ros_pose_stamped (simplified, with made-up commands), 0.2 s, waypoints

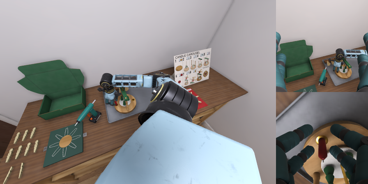R 444 -344 72, 6 -2 -100, 21 -98 3, 24, tips 19 -20 131, 19 20 131, -19 20 131, -19 -20 131. L 349 135 685, 47 -88 -7, -88 -47 -1, 112, tips 19 66 131, 19 -66 131, -19 -66 131, -19 66 131. Base. Head -63 49. Camera 89 -69 655, 30 -58 -76, -89 -46 0
right_pose: {position: {x: 0.4442, y: -0.3443, z: 0.0720}, orientation: {x: 0.994, y: 0.106, z: 0.031, w: 0.013}}
right_gripper: {position: 0.0241}
right_thumb: {thumb_x: 0.0186, thumb_y: -0.0202, thumb_z: 0.1311}
right_index: {index_x: 0.0186, index_y: 0.0201, index_z: 0.1311}
right_middle: {middle_x: -0.0186, middle_y: 0.0199, middle_z: 0.1308}
right_ring: {ring_x: -0.0186, ring_y: -0.0201, ring_z: 0.1309}
left_pose: {position: {x: 0.3493, y: 0.1353, z: 0.6848}, orientation: {x: 0.627, y: -0.377, z: 0.586, w: 0.347}}
left_gripper: {position: 0.1117}
left_thumb: {thumb_x: 0.0186, thumb_y: 0.0661, thumb_z: 0.1310}
left_index: {index_x: 0.0186, index_y: -0.0661, index_z: 0.1310}
left_middle: {middle_x: -0.0186, middle_y: -0.0661, middle_z: 0.1310}
left_ring: {ring_x: -0.0186, ring_y: 0.0662, ring_z: 0.1310}
base: {forward: 0.0000, left: 0.0000, turn_left: 0.000}
head: {pan: -1.091, tilt: 0.858}

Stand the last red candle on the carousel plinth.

right_pose: {position: {x: 0.4443, y: -0.3450, z: 0.0874}, orientation: {x: 0.994, y: 0.106, z: 0.031, w: 0.013}}
right_gripper: {position: 0.0243}
right_thumb: {thumb_x: 0.0185, thumb_y: -0.0196, thumb_z: 0.1312}
right_index: {index_x: 0.0186, index_y: 0.0202, index_z: 0.1311}
right_middle: {middle_x: -0.0186, middle_y: 0.0200, middle_z: 0.1308}
right_ring: {ring_x: -0.0186, ring_y: -0.0199, ring_z: 0.1308}
left_pose: {position: {x: 0.3495, y: 0.1352, z: 0.6848}, orientation: {x: 0.627, y: -0.377, z: 0.587, w: 0.347}}
